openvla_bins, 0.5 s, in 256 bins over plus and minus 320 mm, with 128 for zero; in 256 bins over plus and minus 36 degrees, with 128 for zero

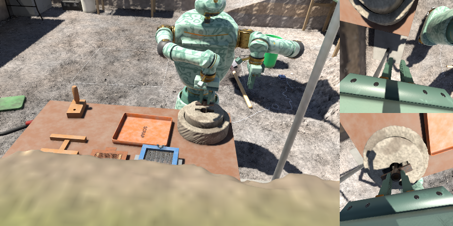R 168 -58 1270, -2 81 59, -97 -15 18, 24. L 396 -138 1311, -2 81 58, 11 -58 81, 20. Base. Camera 863, 2 -81 -59

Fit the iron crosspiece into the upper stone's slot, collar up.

129 128 128 129 130 130 0 128 128 128 128 128 128 47 128 128 128
